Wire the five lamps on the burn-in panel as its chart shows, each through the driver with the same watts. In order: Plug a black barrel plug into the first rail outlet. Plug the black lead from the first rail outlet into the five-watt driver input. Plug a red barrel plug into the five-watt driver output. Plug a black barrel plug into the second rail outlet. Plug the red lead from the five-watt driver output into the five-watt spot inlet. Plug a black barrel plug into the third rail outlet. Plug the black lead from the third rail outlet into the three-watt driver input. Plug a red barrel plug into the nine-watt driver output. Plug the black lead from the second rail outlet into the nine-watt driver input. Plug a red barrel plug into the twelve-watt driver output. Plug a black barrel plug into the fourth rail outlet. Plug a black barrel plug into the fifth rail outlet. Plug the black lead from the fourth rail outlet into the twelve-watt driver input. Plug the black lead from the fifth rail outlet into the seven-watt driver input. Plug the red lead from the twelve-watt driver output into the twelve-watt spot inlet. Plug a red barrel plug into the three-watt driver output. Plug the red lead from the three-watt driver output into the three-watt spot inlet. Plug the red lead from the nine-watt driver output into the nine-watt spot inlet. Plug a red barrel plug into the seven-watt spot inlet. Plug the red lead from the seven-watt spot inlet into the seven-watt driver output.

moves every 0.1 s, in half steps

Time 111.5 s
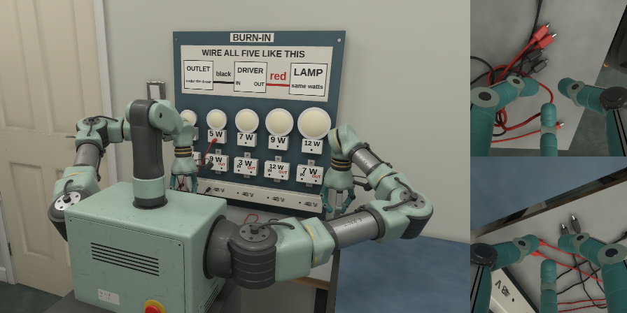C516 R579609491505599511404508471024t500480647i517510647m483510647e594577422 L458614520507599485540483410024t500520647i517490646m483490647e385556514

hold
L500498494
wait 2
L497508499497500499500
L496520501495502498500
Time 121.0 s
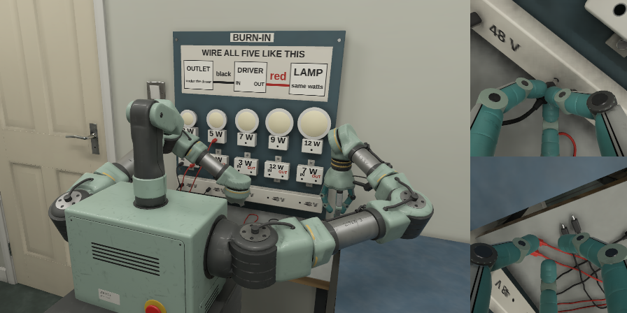C516 R579609491505599511404508471024t500480647i517510647m483510647e594577422 L502622551501549587558428539003t500504642i512496645m489496645e443555508

hold
Lt500492495i473508483
hold
hold
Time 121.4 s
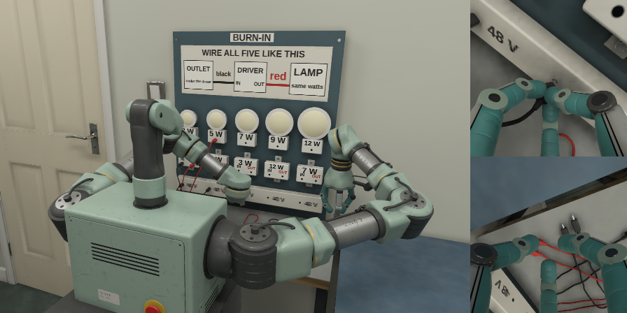C516 R579609491505599511404508471024t500480647i517510647m483510647e594577422 L502622552501549587558428539002t500504642i511495646m489496645e443556508

L500498506
L502498512
L502498516
L502498518
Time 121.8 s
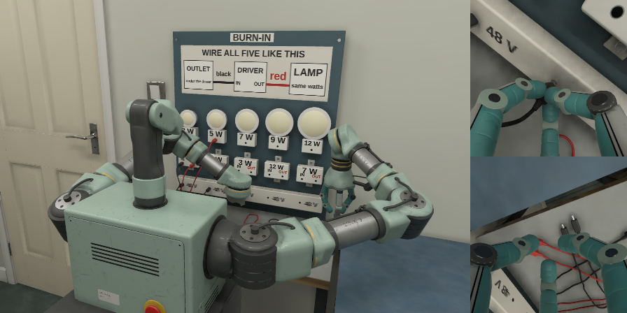C516 R579609491505599511404508471024t500480647i517510647m483510647e594577422 L503622552500549587558429540002t500503642i511495646m489496645e443556508

L502498518
L503498520
Lt500493496i473509481m527509482
Li472509481
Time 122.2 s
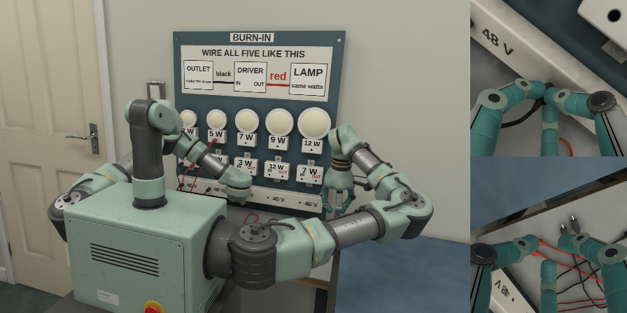C516 R579609491505599511404508471024t500480647i517510647m483510647e594577422 L503622553500549587558429540002t500503642i511495646m489496645e443557508

hold
Li471510480m527510481
Lt500493496m528510481
hold
L498500507t500496498i484506492m515506492
L497498503t500501500i499500500m501500500
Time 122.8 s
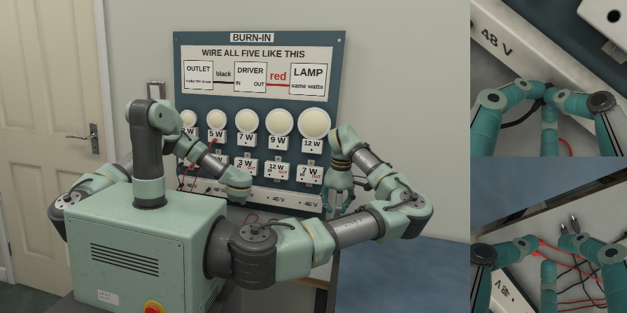C516 R579609491505599511405508471024t500480647i517510647m483510647e594577422 L503622554500549587558429540002t500503642i512494645m489495645e443557508

L496498499t500502500i501499500m499499500
L495498498t500503500i502499500m498499500
L493492486t500504500i502498499m498498499
L493480469499500503500t500509502i504497500m496497500
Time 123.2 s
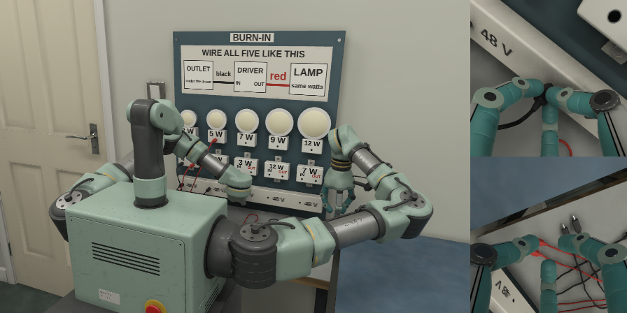C516 R580609491505599511404508471024t500480647i517510647m483510647e594577422 L503622554501549587558428539008t500505642i514493646m487494646e443556508

L491466452498502505500t500511504i504496501m496496501
L493454439493506511500t500510504i502498501
L489448428485514523500m499498501
L487440417476526539500t500503501
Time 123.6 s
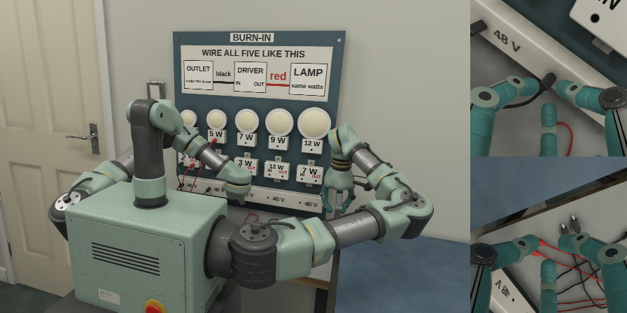C516 R579609491505599511405508471024t500480647i517510647m483510647e594577422 L502617547500550586561431540022t500517646i518490646m483491646e442549505

L484436414469536550500
L484434414463544556500
L481438420461550557500t500501500
L480444427460554555500
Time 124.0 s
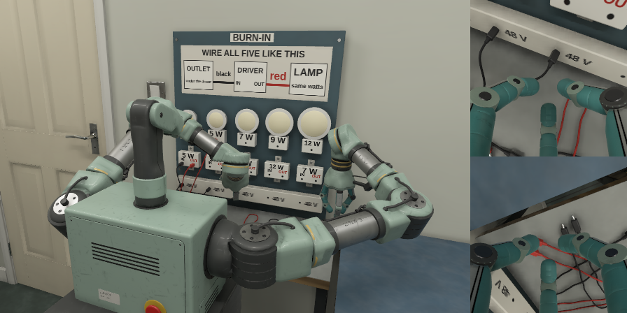C516 R579609491505599511404508471024t500480647i517510647m483510647e594577422 L500608533501564577583456535023t500519646i517490646m483490647e437537501

L473448433461556550500
L469452437461558546500
L461458444463560543500
L452464451462562542500
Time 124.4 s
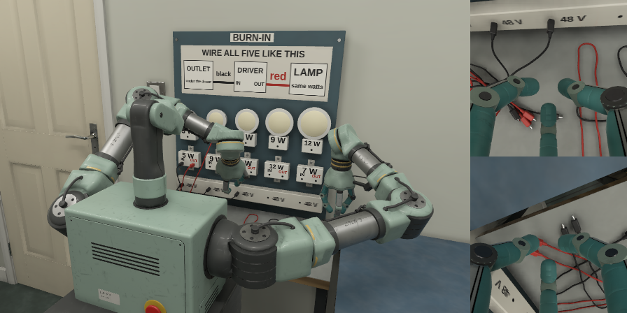C516 R579609491505599511404508471024t500480647i517510647m483510647e594577422 L496601522502579561598487513024t500520646i517490646m483490647e428530498

L444474463462564537500
L437482474463564533500
L431492487464564530500
L429500498467564525500
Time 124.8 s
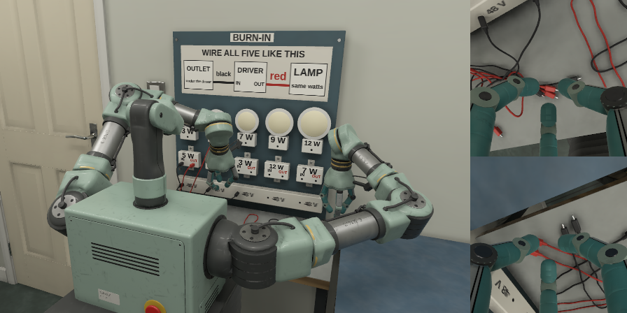C516 R579609491505599511404508471024t500480647i517510647m483510647e594577422 L487597516503591541596508475024t500520646i517490646m483490647e416529500

L431506508468564522500
L433514514466564519500
L435520520468564516500
L435528521468564512500
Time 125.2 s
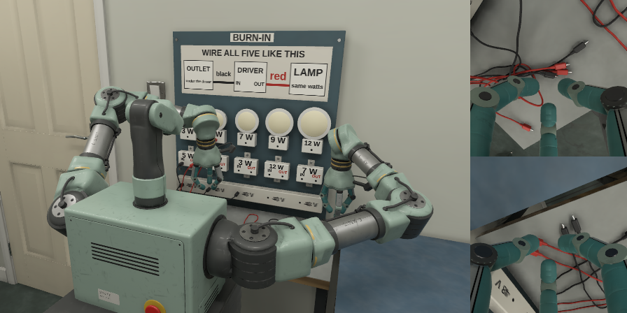C516 R579609491505599511404508471024t500480647i517510647m483510647e594577422 L476599517503597523581511442024t500520646i517490646m483490647e404533504

L438538523467566510500
L443550525468566505500
L456566525467568503500
L468580524468566501500
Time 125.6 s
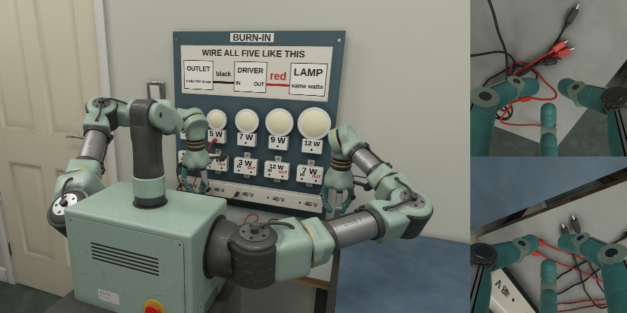C516 R579609491505599511404508471024t500480647i517510647m483510647e594577422 L468607521504600504554501416024t500520646i517490646m483490647e396541508

L484586521472560500500
L498582518478548497500
L504562511484534497500
L504536505
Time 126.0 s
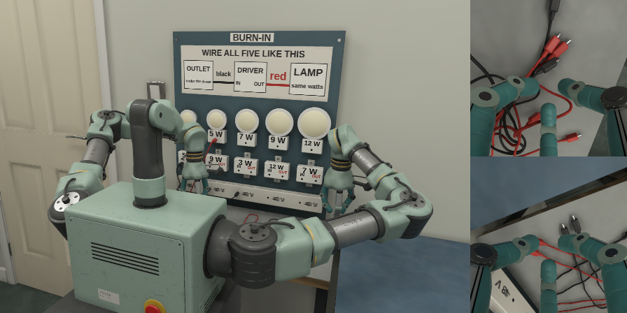C516 R579609491505599511405508471024t500480647i517510647m483510647e594577422 L466619523503599490530489405024t500520646i517490646m483490647e396551514

L501514502
hold
hold
hold
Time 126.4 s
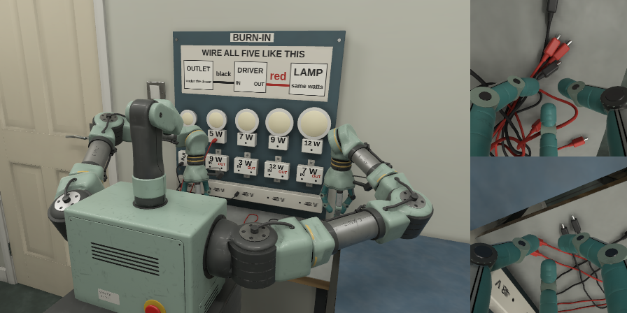C516 R579609491505599511405508471024t500480647i517510647m483510647e594577422 L467622524503599487525487404024t500520646i517490646m483490647e397553514

L498510494494498496500
L498522488487496494500
L497532486478494491500
L496536484473492491500
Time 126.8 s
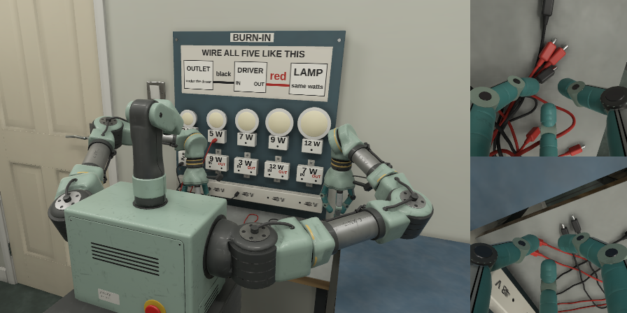C516 R579609491505599511404508471024t500480647i517510647m483510647e594577422 L467625522506598480526479406024t500520646i517490646m483490647e396556516

L495536487469492490500
L495536487469492490500
L497538491469492490500
L495538493473492491500
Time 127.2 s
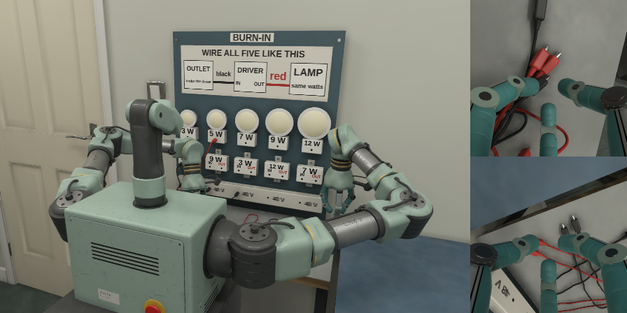C516 R579609491505599511405508471024t500480647i517510647m483510647e594577422 L467632520512593464529462412024t500520646i517490646m483490647e393564518

L490534495481494494500
L483528495
L484520502
L488514507
